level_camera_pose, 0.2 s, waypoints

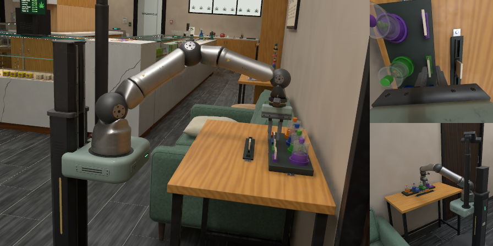R 367 408 1463, -1 100 -7, -98 0 19, 22. Base. Camera 488, 1 25 97, 100 -6 0
R592602616499600493402500519022 B500500500

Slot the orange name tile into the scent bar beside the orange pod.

R583596620501600503402500519022
